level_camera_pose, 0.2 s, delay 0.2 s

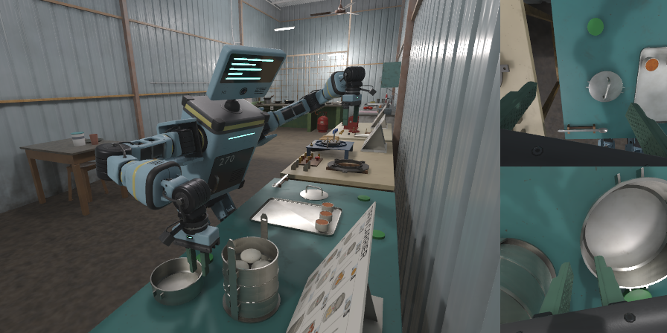R -147 457 619, 1 100 0, -91 1 42, 28. L 467 169 1295, 0 100 1, -65 0 -76, 110. Base. Camera 534, -1 28 96, 100 3 0
R463614405501600500409501542028 L617542574500600501435500424110 B500500500

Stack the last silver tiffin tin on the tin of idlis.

R462624402501600500409501542028
